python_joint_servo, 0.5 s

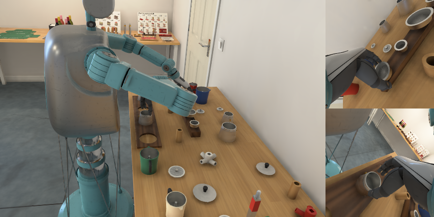R joints 73 28 -96 115 70 -48 -9, 314 22 892, 0 0 -100, -12 99 0, 62, tips 15 6 124, 21 83 125, 4 82 125. L joints 80 32 -100 72 70 -33 19, 604 156 860, 0 1 -100, -85 53 0, 68, tips 15 -4 125, 21 -88 126, 4 -87 126. Torso joints 340. Base. Camera -91 -1068 1532, 37 80 -48, 92 -39 5
right.servo_j([1.268, 0.487, -1.667, 2.014, 1.216, -0.834, -0.161])
right.gripper.move(0.062)
right.move_thumb(0.015, 0.006, 0.124)
right.move_index(0.021, 0.083, 0.125)
right.move_middle(0.004, 0.082, 0.125)
left.servo_j([1.396, 0.562, -1.742, 1.263, 1.224, -0.577, 0.325])
left.gripper.move(0.068)
left.move_thumb(0.015, -0.004, 0.125)
left.move_index(0.021, -0.088, 0.126)
left.move_middle(0.004, -0.087, 0.126)
torso.move(0.340)
base.move(0.000, 0.000, 0.000)

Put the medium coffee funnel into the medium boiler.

right.servo_j([1.301, 0.686, -1.563, 1.969, 1.201, -0.831, 0.024])
right.gripper.move(0.095)
right.move_thumb(0.015, -0.008, 0.125)
right.move_index(0.021, 0.102, 0.126)
right.move_middle(0.004, 0.100, 0.125)
left.servo_j([1.393, 0.561, -1.742, 1.262, 1.220, -0.575, 0.327])
left.gripper.move(0.053)
left.move_thumb(0.015, -0.011, 0.125)
left.move_index(0.021, -0.079, 0.126)
left.move_middle(0.004, -0.077, 0.126)
